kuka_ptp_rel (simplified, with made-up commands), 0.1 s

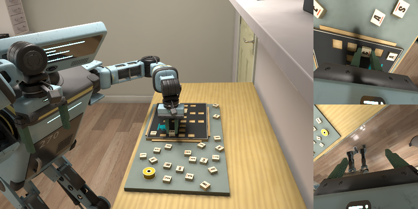R joints 163 50 -87 114 -51 109 -109, 367 -227 1136, 0 0 -100, 0 -100 0, 110. L joints 116 68 -85 119 89 -90 -19, 443 324 853, 0 -2 -100, -94 -34 1, 26. Torso joints 340. Base. Camera 929 -628 1505, -45 78 -44, 88 47 -7

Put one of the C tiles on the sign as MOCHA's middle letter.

L: PTP_REL {A1 0.41, A2 -0.01, A3 -0.93, A4 -0.02, A5 -0.12, A6 0.54, A7 0.01}
L: GRIP(0.0)
